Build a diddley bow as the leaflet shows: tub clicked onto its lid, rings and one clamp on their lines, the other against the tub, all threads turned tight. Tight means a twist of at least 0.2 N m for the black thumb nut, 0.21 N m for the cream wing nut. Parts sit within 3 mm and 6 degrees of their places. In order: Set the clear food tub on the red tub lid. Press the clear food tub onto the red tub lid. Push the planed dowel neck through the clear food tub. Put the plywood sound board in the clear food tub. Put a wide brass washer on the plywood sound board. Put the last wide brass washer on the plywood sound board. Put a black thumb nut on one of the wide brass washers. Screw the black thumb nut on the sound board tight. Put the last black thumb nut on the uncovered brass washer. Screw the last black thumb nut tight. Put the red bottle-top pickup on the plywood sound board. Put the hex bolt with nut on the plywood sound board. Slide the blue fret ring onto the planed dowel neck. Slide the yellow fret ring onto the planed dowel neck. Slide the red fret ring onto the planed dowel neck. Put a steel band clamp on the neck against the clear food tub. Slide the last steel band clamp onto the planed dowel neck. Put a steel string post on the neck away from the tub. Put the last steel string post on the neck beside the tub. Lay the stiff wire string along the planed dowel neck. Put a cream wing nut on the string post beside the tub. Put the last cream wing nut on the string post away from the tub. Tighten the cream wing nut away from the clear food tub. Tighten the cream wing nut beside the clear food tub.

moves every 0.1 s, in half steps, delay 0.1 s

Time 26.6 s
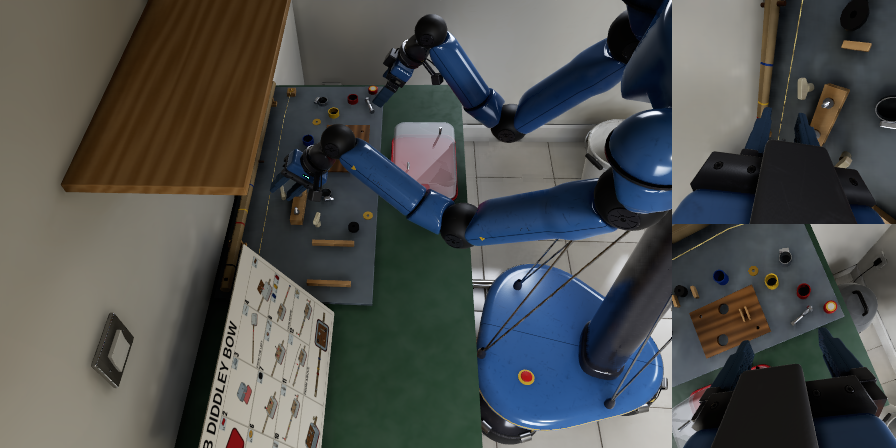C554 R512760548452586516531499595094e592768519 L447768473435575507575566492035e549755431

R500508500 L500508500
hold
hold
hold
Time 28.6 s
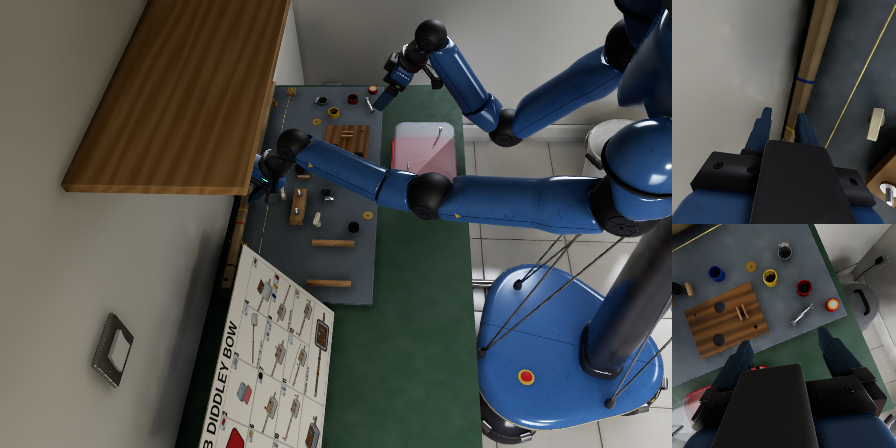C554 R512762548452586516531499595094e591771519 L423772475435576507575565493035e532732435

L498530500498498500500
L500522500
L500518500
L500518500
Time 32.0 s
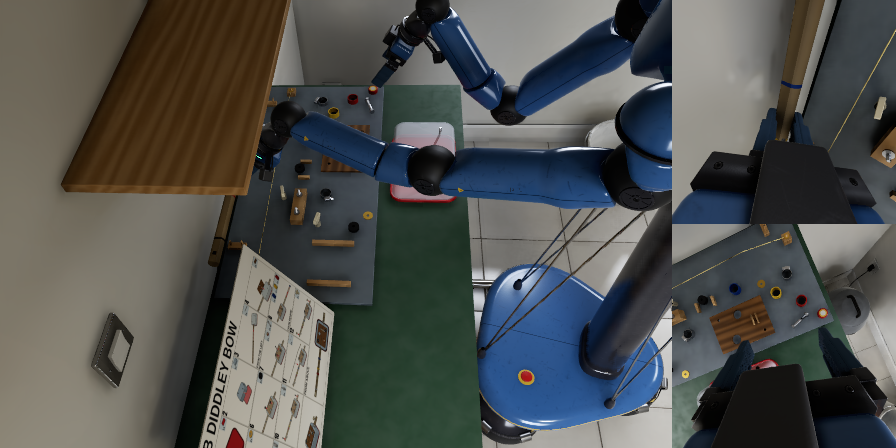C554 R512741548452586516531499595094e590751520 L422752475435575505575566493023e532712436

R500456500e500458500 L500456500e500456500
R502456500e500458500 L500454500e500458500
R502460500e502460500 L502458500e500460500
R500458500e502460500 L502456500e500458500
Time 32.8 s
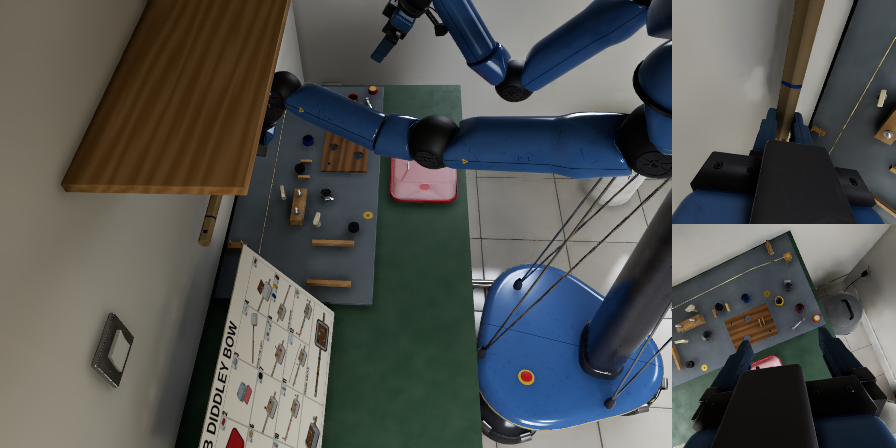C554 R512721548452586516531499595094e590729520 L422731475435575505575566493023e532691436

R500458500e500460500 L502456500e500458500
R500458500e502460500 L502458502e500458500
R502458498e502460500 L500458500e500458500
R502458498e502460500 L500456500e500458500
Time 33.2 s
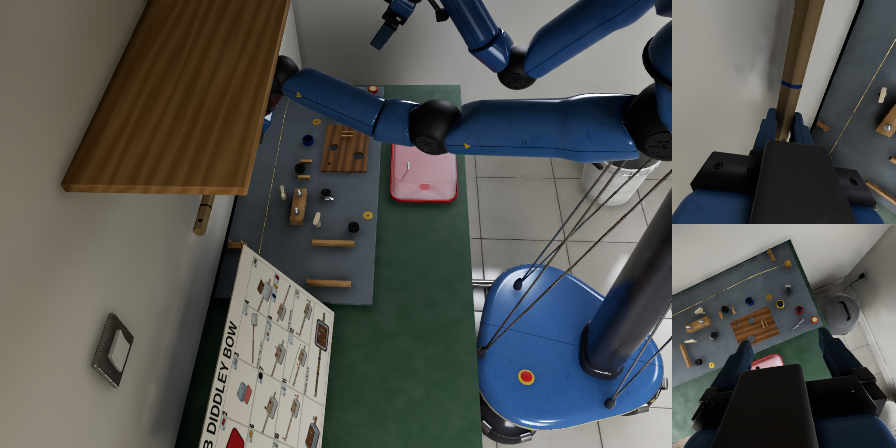C554 R512713548452586516531499595094e590722520 L422723475435575505575566493023e532684436

R502456500e500460500 L502456500e500458500
R500456500e500458502 L502456500e500458500
R500456500e500458502 L502456500e500458500
R502462500e504460499 L500460500e500458500
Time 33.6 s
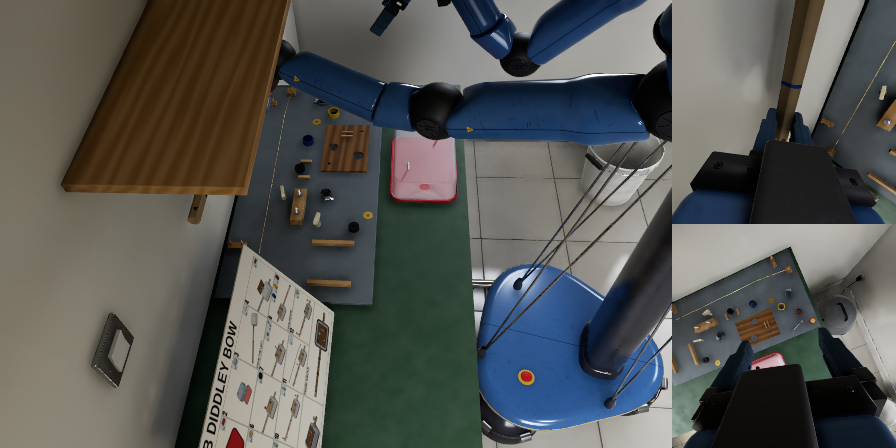C554 R512703548452586516531499595094e590713520 L422714475435575505575566493023e532674436

R502468500e508464499 L500468500e500460500
R502478500e506474499 L502476500e500472500
R500488500e502486500 L502486500e500486500
R500494500
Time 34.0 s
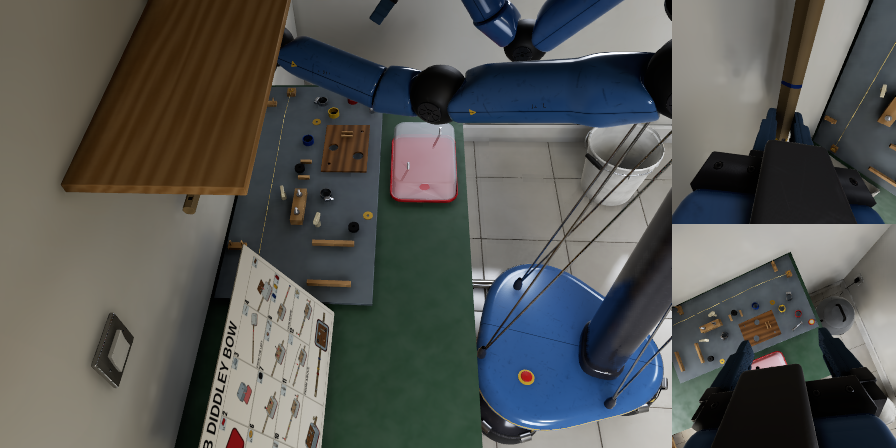C554 R513696548452586516531499595094e591705519 L422707475435575505575566493023e532665436

hold
hold
hold
hold
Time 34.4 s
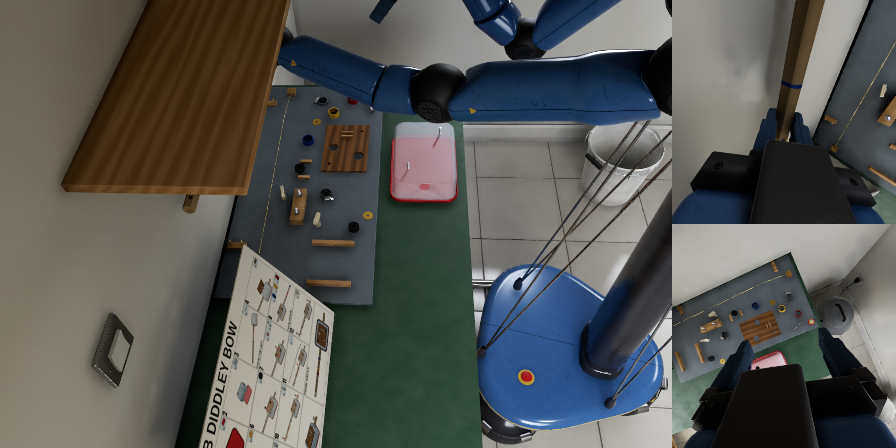C554 R512696548452586516531499595094e591705519 L422707475435575505575566493023e532666436

L522496482
L541494467
L558498454
L568496443
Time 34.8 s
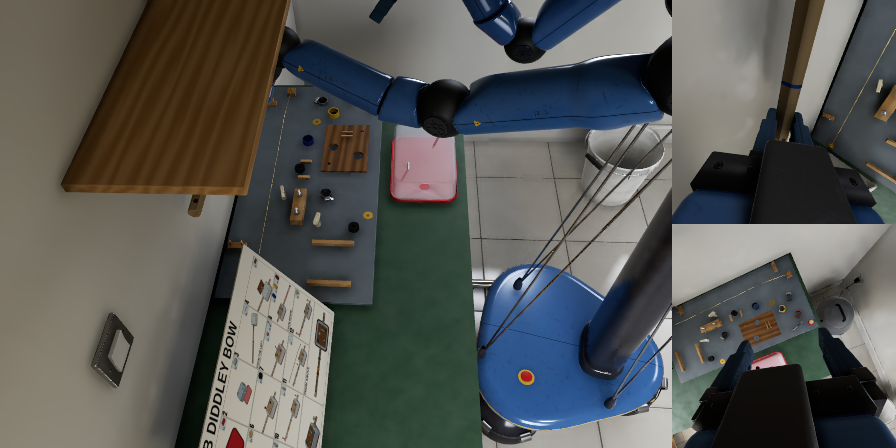C554 R512696548452586516531499595094e591705519 L427706472435575506575566493023e536675433

L577498435
L588498427
L597500420
L600500417
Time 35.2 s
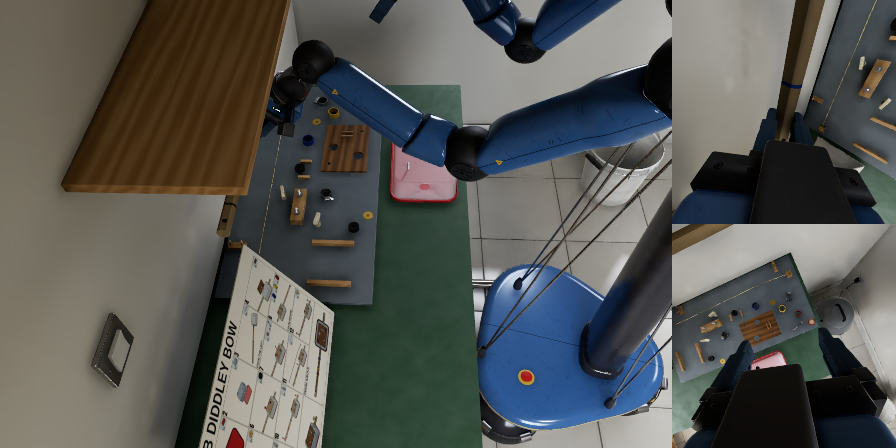C554 R512696548452586516531499595094e591705519 L446706456434575506575566493023e552699422

L600498417502498498500
L602500417
L602500417
L600500417
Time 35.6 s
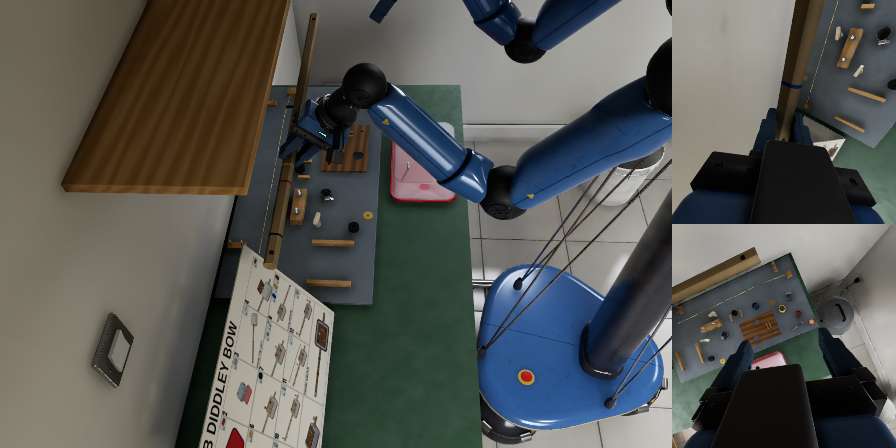C554 R512696548452586516531499595094e591705519 L468706438435575506575566494023e568712412

R500504500498502500482 L600500417
R501532494495512495500 L600504417
R500564490492522487460 L597514420500498500500
R499592484487532482460 L584544430
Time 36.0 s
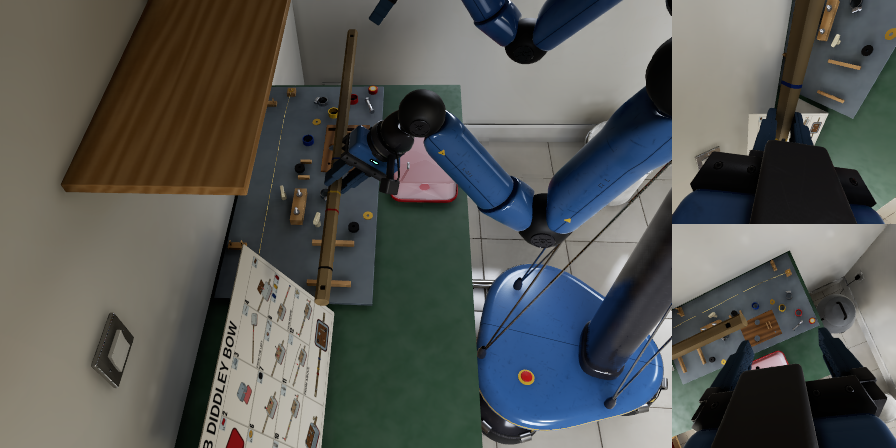C554 R512699547454587517535501594094e592705518 L487706422435575506575566494023e581718404

R501612480484540478460 L566578445
R501620478484544476460 L539606467
R501618478484544476460 L518622485
R499602482487536480462 L509626494
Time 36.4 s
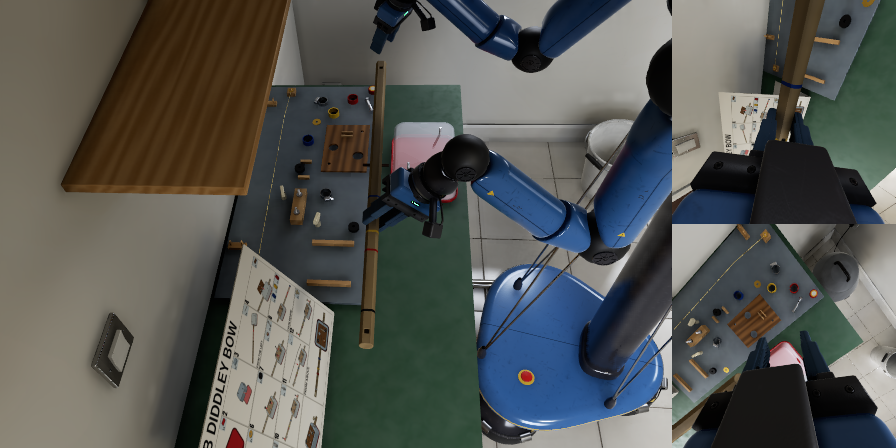C554 R512726543477596517564502577031e594707513 L502726410435575506575566494023e611722397

R500576486490528485500 L508624497
R501540492493516493500 L506606497
L506578497
L504542497
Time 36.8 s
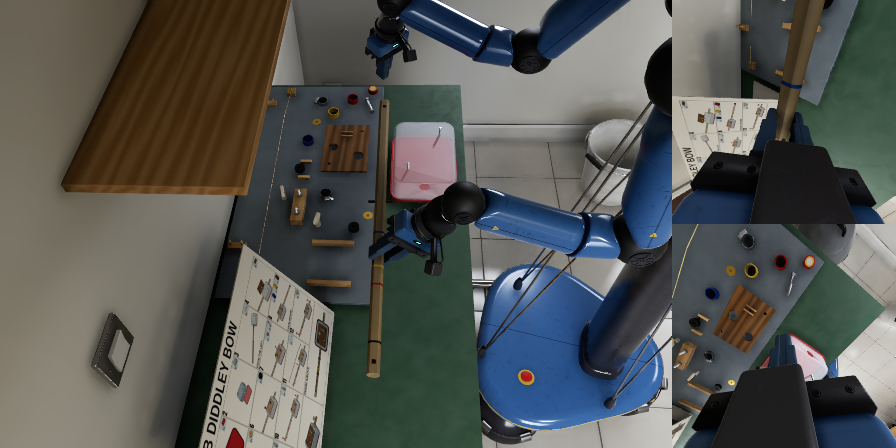C554 R512740540488598513576500565000e593707513 L503749409435576505575566494023e619721396

hold
hold
L500498502
hold
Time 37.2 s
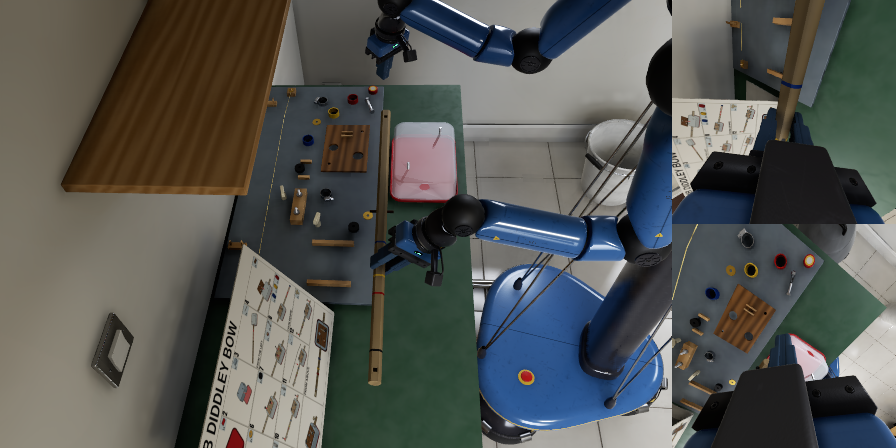C554 R512740540488598513576501565000e593707513 L504754409435575505575566494023e621721396

hold
hold
L500496500
hold
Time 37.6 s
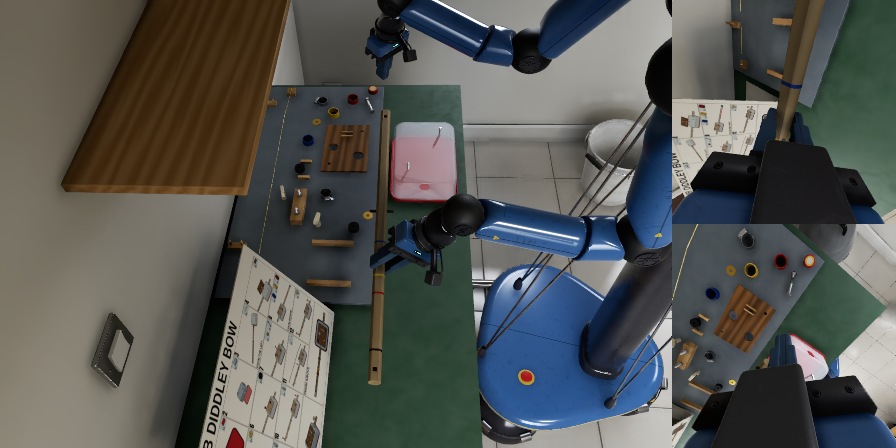C554 R512740540488598513576501565000e593707513 L503754409435576505575566494023e621721396

hold
hold
B499502500
B495506500
B489513500
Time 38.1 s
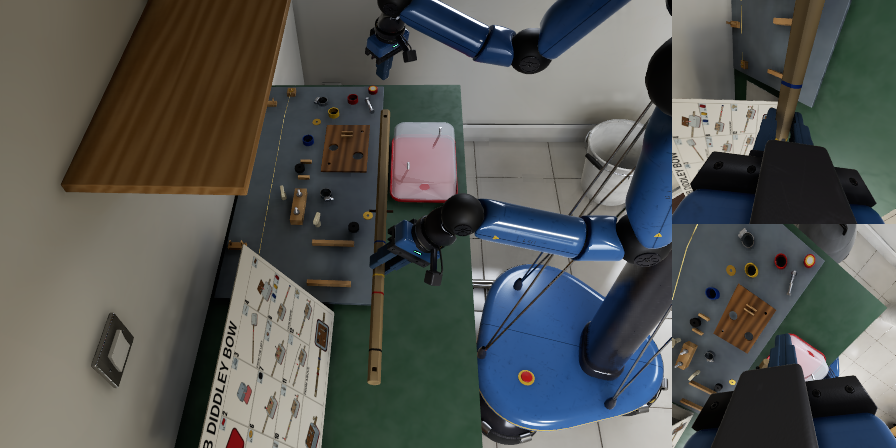C554 R512740540488598513576501565000e593707513 L503754409435576505575566494023e620721396

B484520500
L505498493 B479526500
B475530501
B472534501
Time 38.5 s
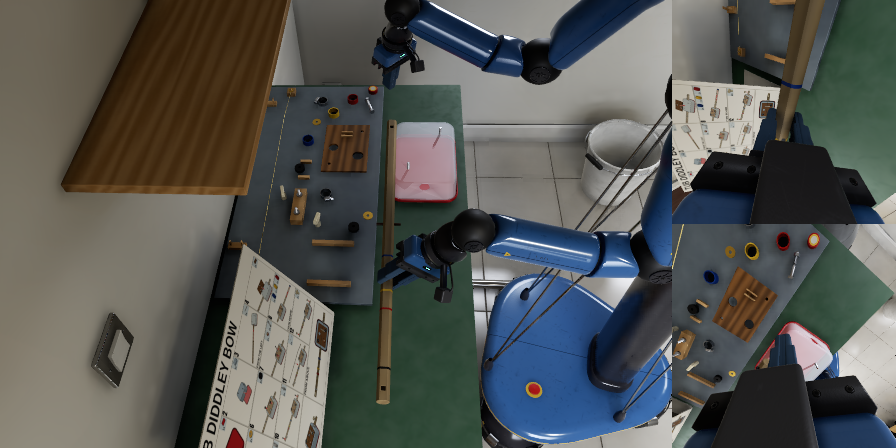C554 R518740526488598513576501565000e598707499 L509754395435576505575566494023e626721382

B471537501
R500500500 B470537500
B470537500
B471536500
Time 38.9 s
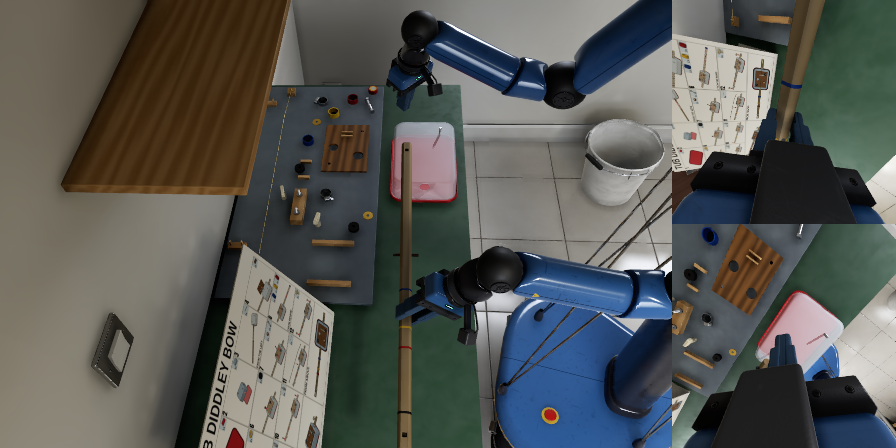C554 R525740506488598513576501565000e606707479 L516754375435576505575566494023e634721362

B473533501
B476529501
B480524500
B485519500
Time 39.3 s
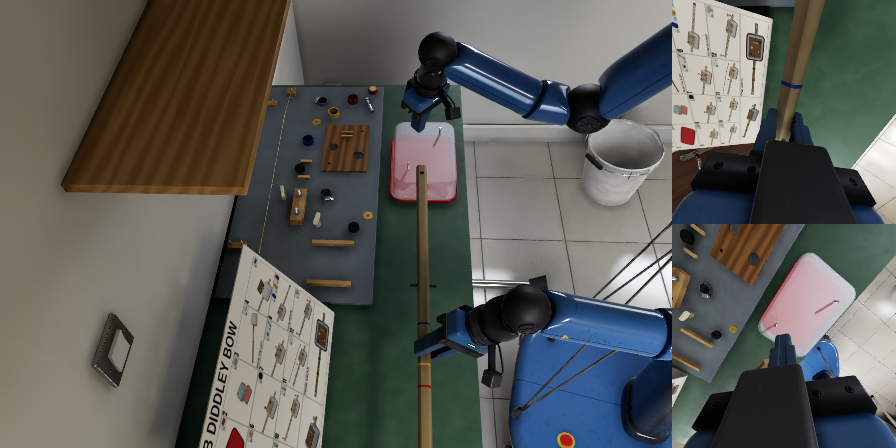C554 R531739490488598513576501565000e610707466 L523754359435575505575566495023e639721349

B490513500
hold
hold
hold
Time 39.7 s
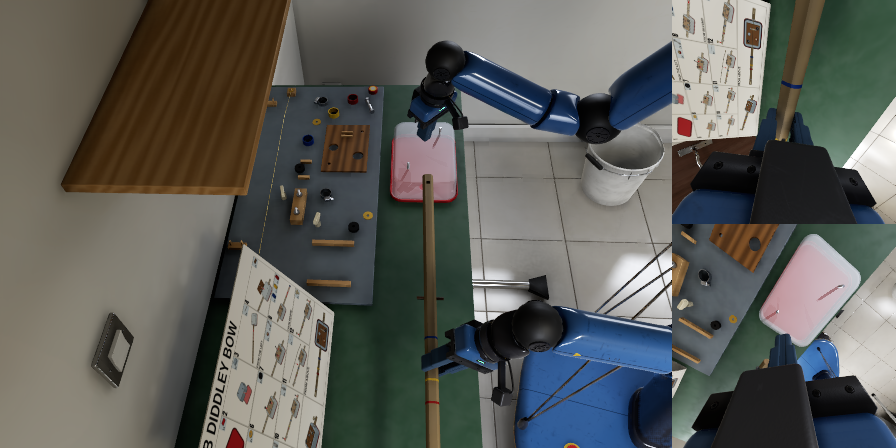C554 R533739485488598513576501565000e613707459 L525754354435575505575566495023e642721342

hold
hold
hold
hold
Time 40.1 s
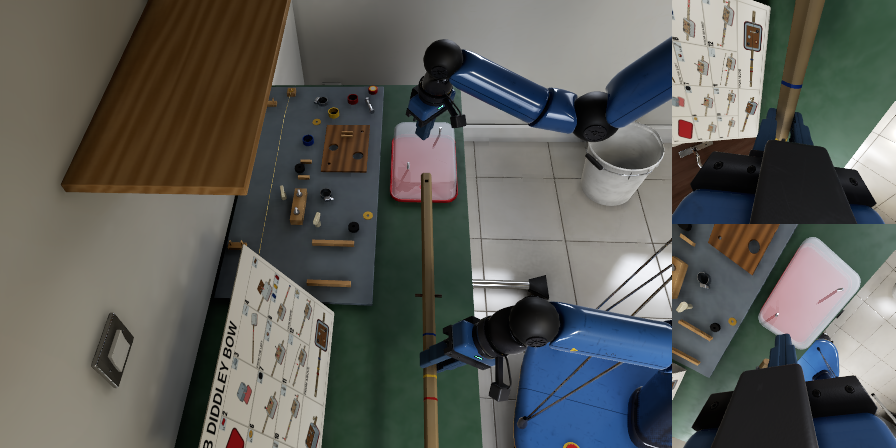C554 R532740486488598513576501565000e613707459 L524754355435576505575566494023e641721343

hold
hold
hold
L505520505
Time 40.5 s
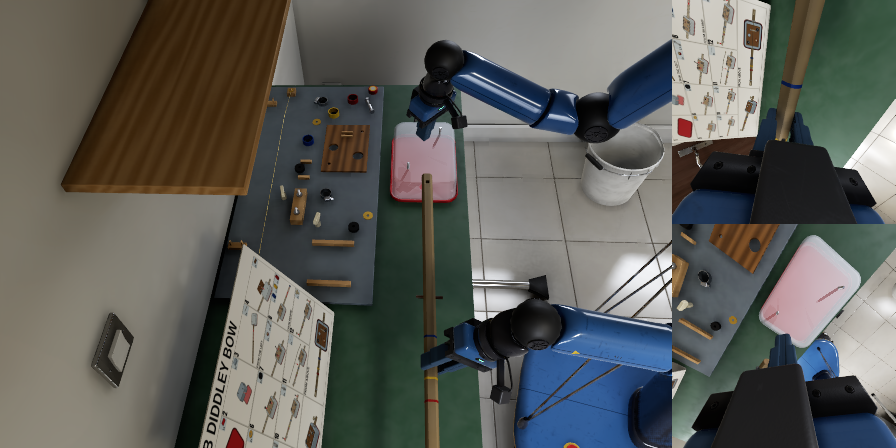C554 R532740486488598513576501565000e613707459 L524754355435575505575566494023e641721342

L509538505
L507528503
hold
L500498500500498500500
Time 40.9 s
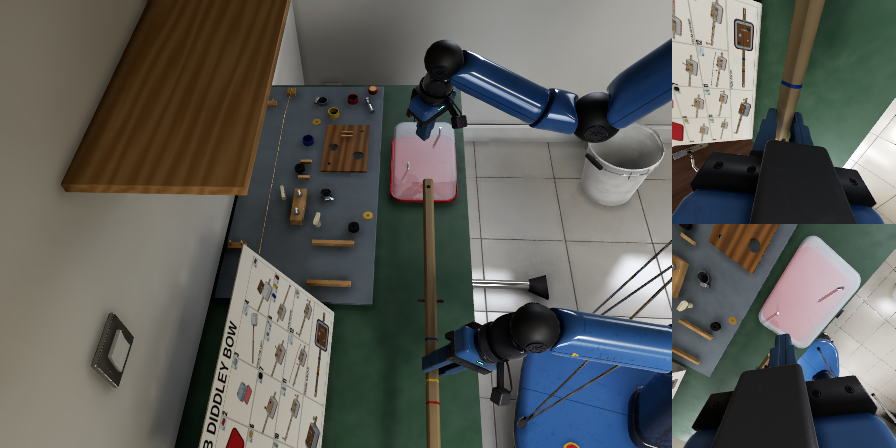C554 R533740486488598513576501565000e613707459 L525760355435575505575566494023e643720342

hold
hold
R500522500 L499510504502502500500
R502546500 L497524507
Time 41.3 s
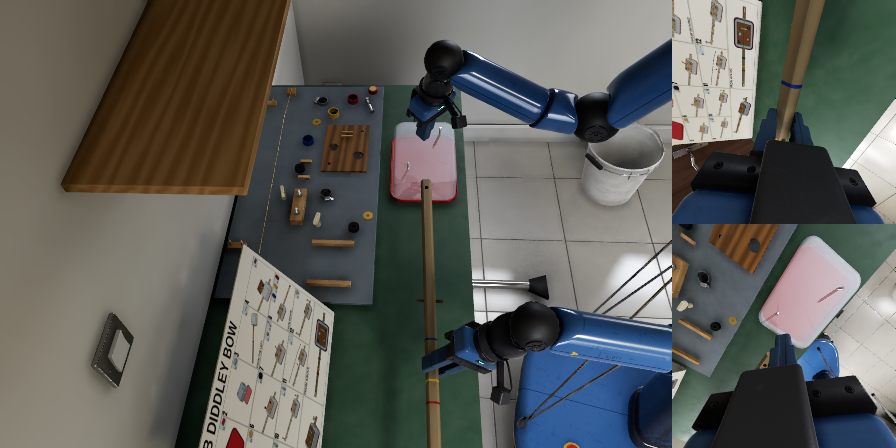C554 R532742486488598513576501565000e613707459 L525761356435576505575565494023e642720342

R502566500 L497532507
R500578500 L497532509
R500582502500502500500 L498534511502502500500
R502578502 L498532511
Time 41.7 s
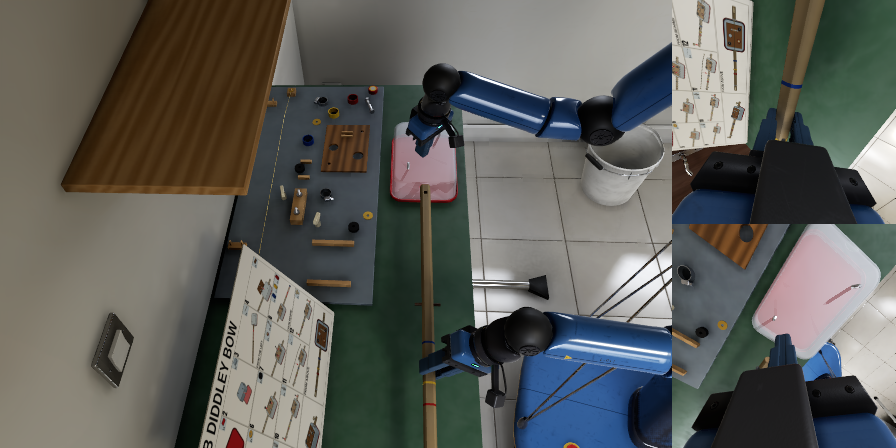C554 R532758486489598513576500565000e616709458 L524768358435576505575565494023e641721342

R502564500500500500500 L497530509
R502548500 L499528506500502498500
R500524500 L501516504
R500506500
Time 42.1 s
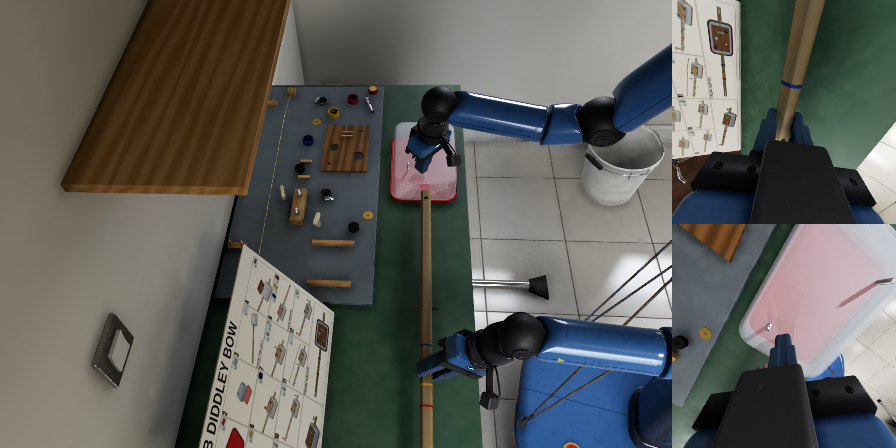C554 R533769486489599513576500565000e617709458 L524774359436576506576565493023e640721342

hold
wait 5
R500502500 L502500500
R500508500
R498512502
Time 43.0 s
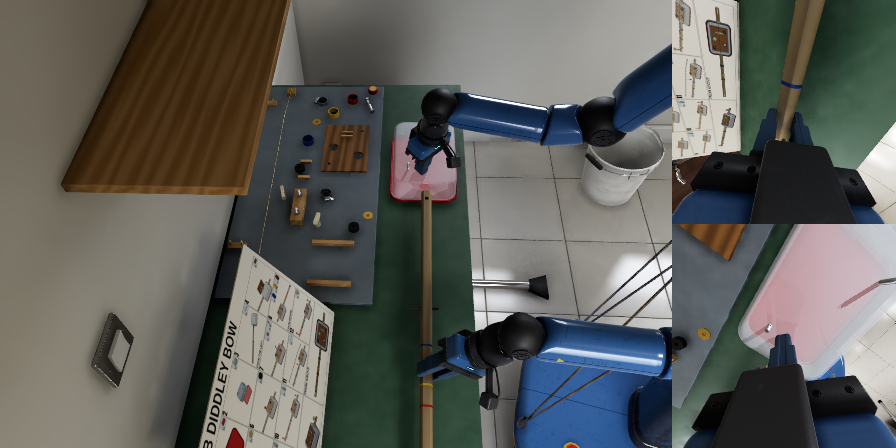C554 R533770486489599513576500565000e617709458 L524774359436576506576565493023e640721342

R498514502 L500498500
hold
hold
hold
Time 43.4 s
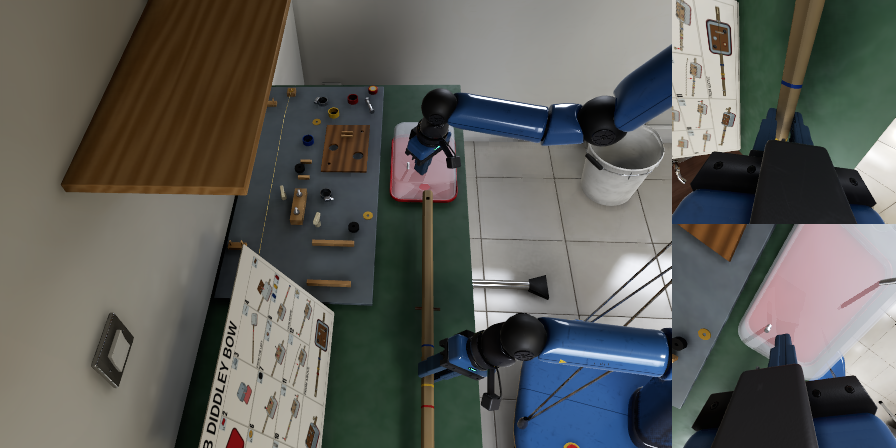C554 R533770486488598513576500565000e616709458 L524774359436576506576565493023e640721342

hold
hold
L495502509
R500516502 L492504515
L491504518
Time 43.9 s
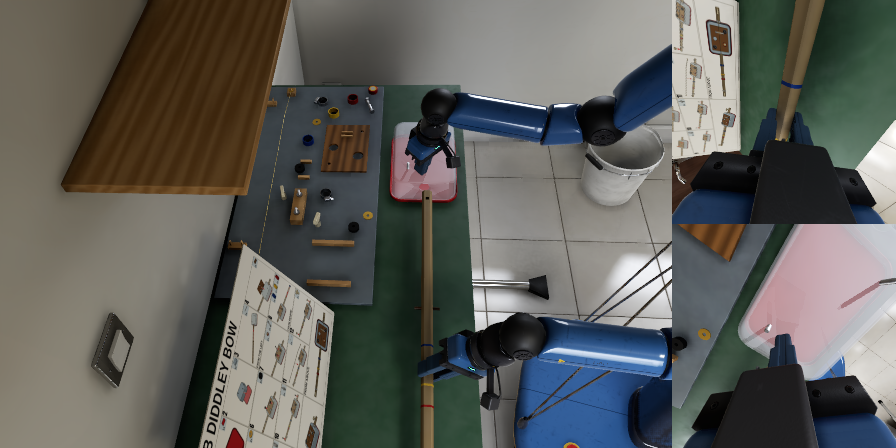C554 R532770486489599513576500565000e616709458 L524774360436576506576565493023e639721342

L492502515
L496502511
hold
hold
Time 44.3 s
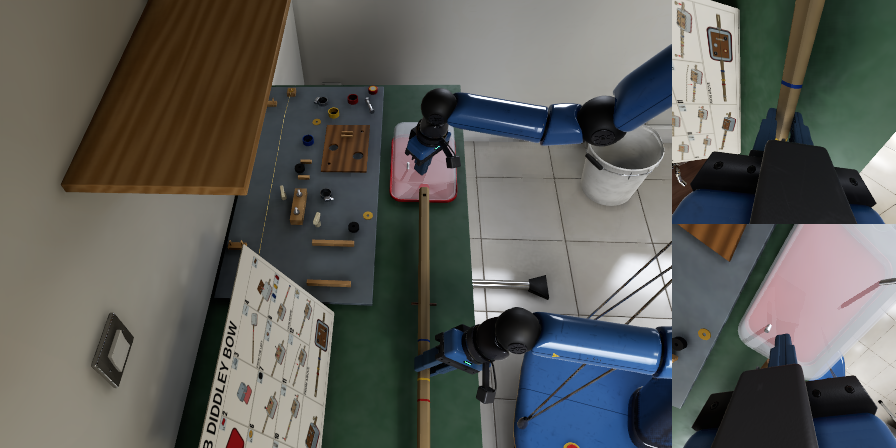C554 R532770486489599513576500565000e616709458 L523775362436576506576565493023e638721342

hold
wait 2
L494502503
hold
hold
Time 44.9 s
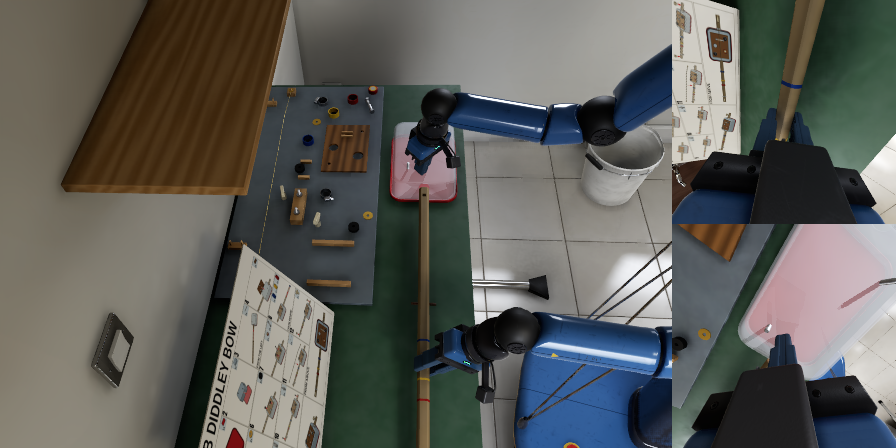C554 R532770486488599513576501565000e616709458 L522775362436576506576565493023e637721342

hold
L498500502
L500500502
hold
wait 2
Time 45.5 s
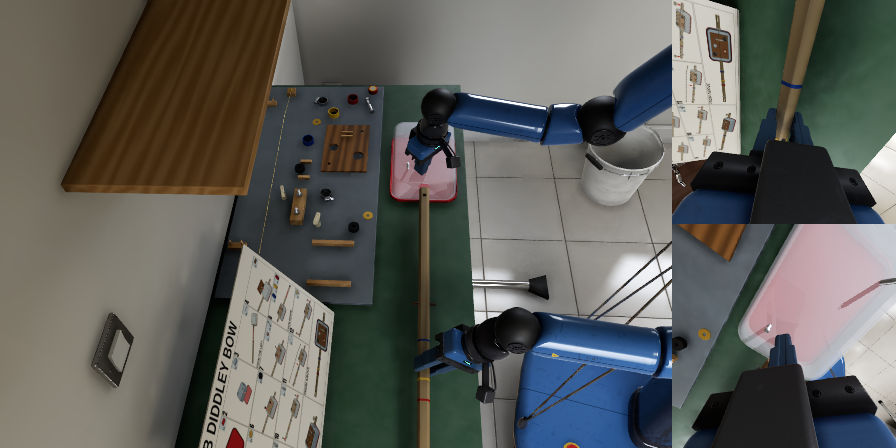C554 R532770486488598513576501565000e616709458 L523775362436576506576565493023e638721342

L498500511
L499498516
L499498520
L499500520
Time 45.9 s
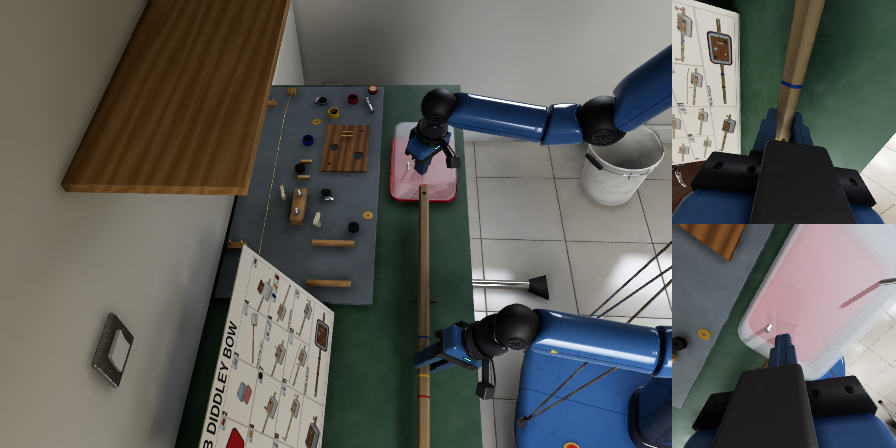C554 R532770486488598513576501565000e616709458 L523775364436576506576565493023e637721342

hold
hold
hold
L501500534
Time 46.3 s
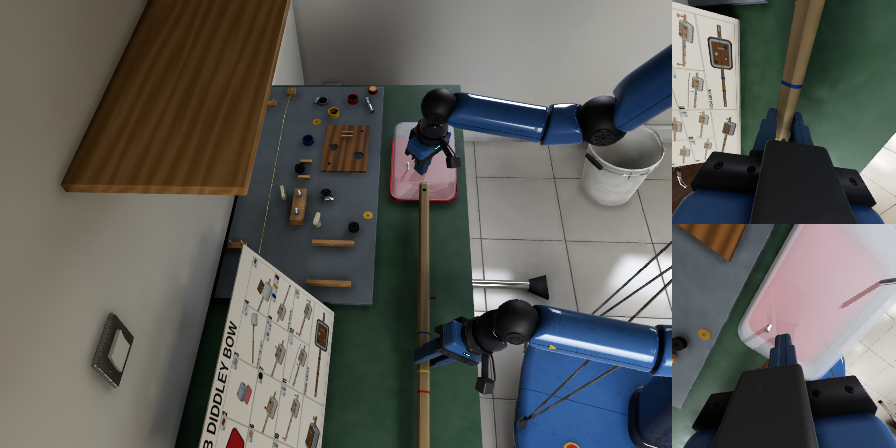C554 R532770486488598513576501565000e616709458 L523775366436576506576565493023e637721341

L504500566
L505498580
L505498586
L508500590502500500500
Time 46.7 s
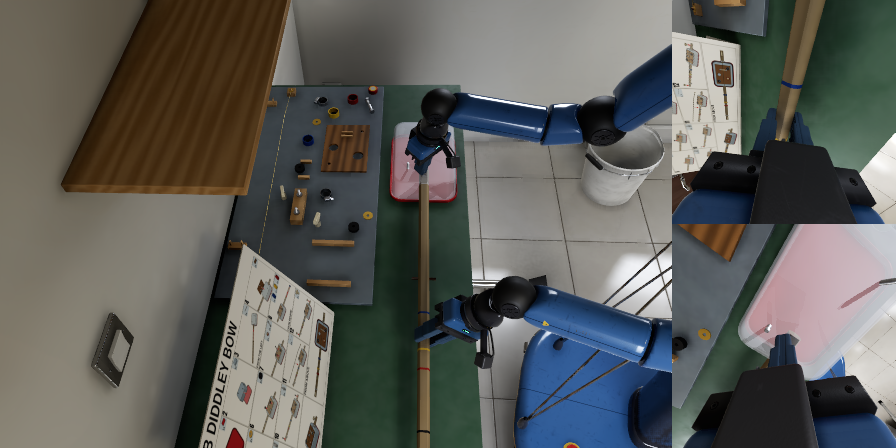C554 R532770486488598513576501565000e616709458 L525774382435576505576565493023e632722342

L508500590
L506500590
L506500588
L508500588502500500500
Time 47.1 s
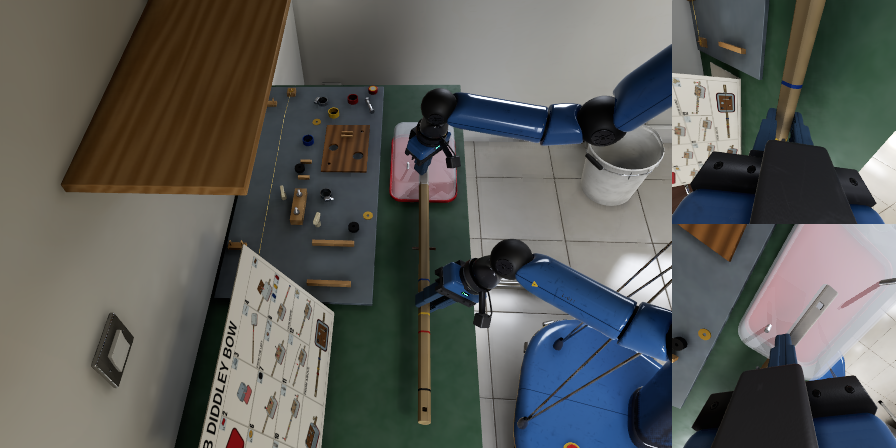C554 R532770486488598513576501565000e616709458 L527774402435576505576565493023e625722347

L507500582
L504498562
L502500538
L500500526
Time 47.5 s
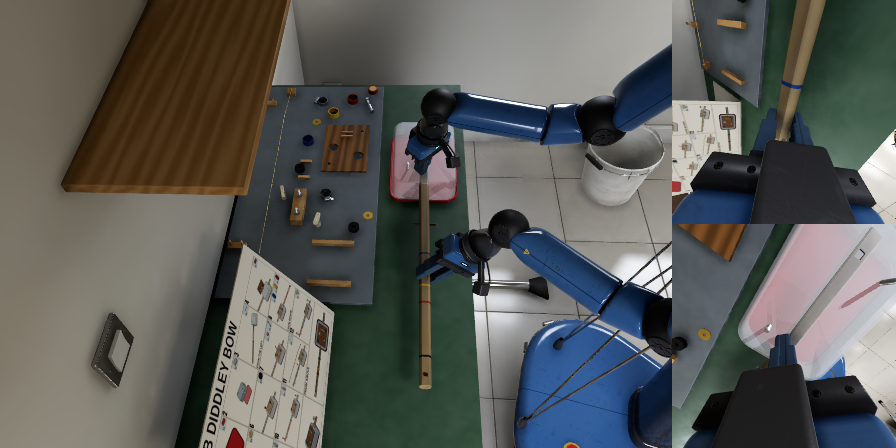C554 R532770486488599513576501565000e616709458 L528774414435576505576565494023e620721353

L499500520
L499500518
L499500518
hold
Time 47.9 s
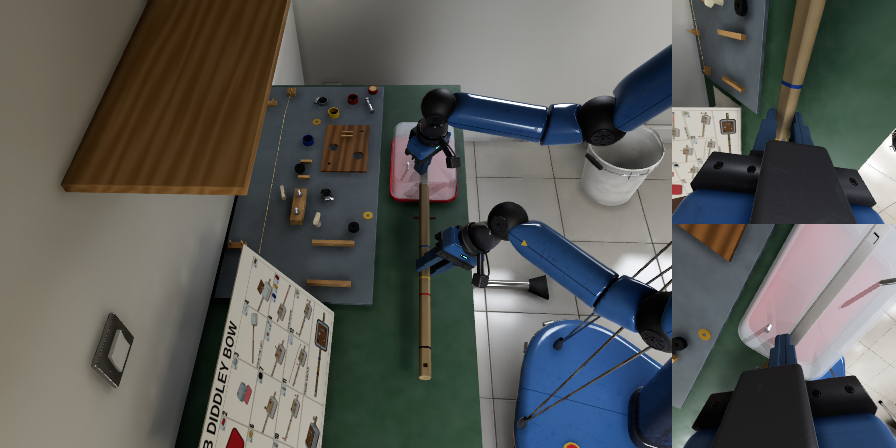C554 R532770486488598513576501565000e616709458 L528774419435576505576565494023e618720356

hold
L498500502
hold
L499500506
L500500528502502502500
L502500552
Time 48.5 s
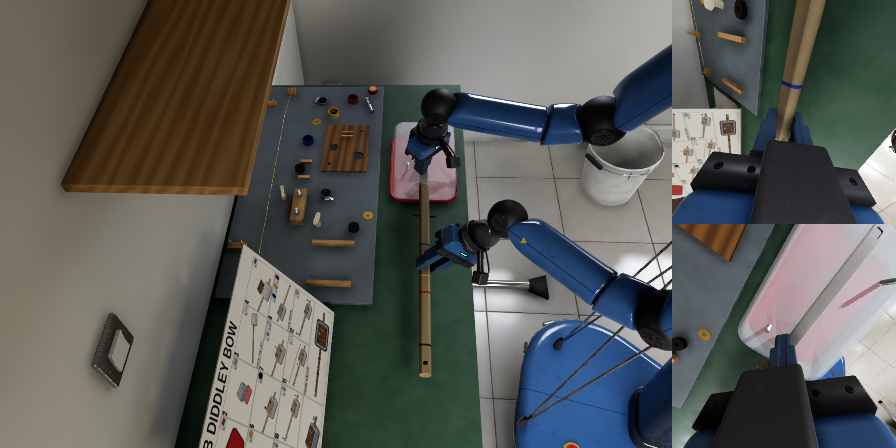C554 R532770486488598513576501565000e616709458 L529774420435576505576565494023e617720358

L502500566
L503502570
L503502560
L503500544
